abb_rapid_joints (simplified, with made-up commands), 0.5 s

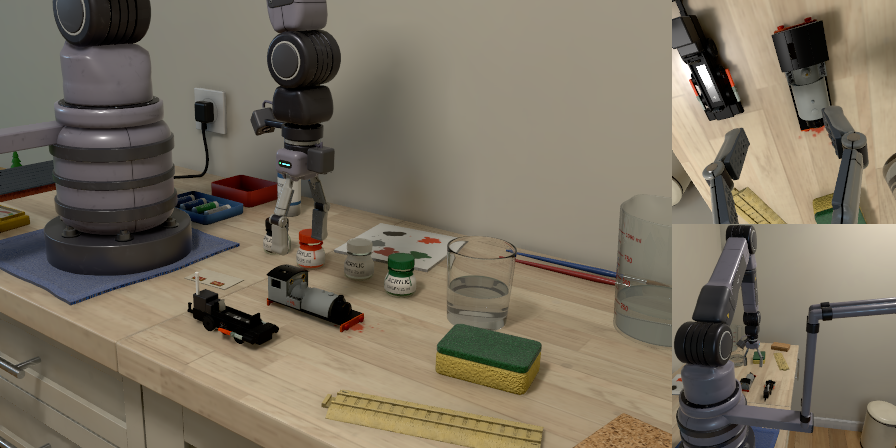R joints 1 45 125 -1 12 1, 350 -6 106, -3 0 -100, 0 100 0, 56. Camera 895 -634 392, -59 75 -31, 78 62 1
MoveAbsJ [0.8,44.6,124.8,-1.4,12.0,0.6], v10, fine, tool0;
g_MoveTo 56.0;

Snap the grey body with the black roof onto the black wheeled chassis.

MoveAbsJ [-2.0,47.4,125.4,-0.4,8.6,2.4], v60, fine, tool0;
